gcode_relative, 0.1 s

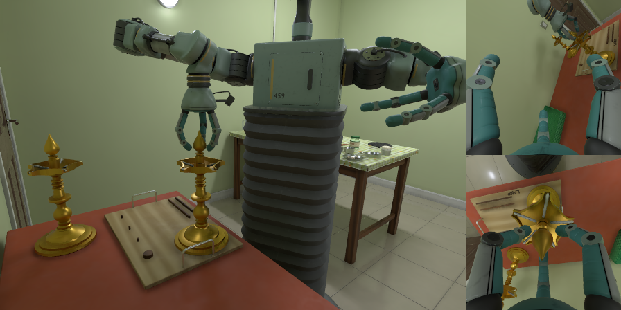R 370 -185 304, 0 0 -100, 93 35 0, 47, tips 0 -31 147, 27 16 147, -27 16 147. L 411 225 452, 25 -96 -10, -88 -18 -43, 142, tips 0 82 147, 71 -41 147, -71 -41 147. Base. Camera 974 185 459, -88 -40 -25, -41 91 1

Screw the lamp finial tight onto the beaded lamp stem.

T1 G91 G1 X0.0 Y0.0 Z0.0 A0.0 B0.0 C0.0 S43.6
T1 M100 (thumb) 0.0 4.1 0.5
T1 M100 (index) -2.8 -2.2 0.4
T1 M100 (middle) 3.1 -1.6 0.2
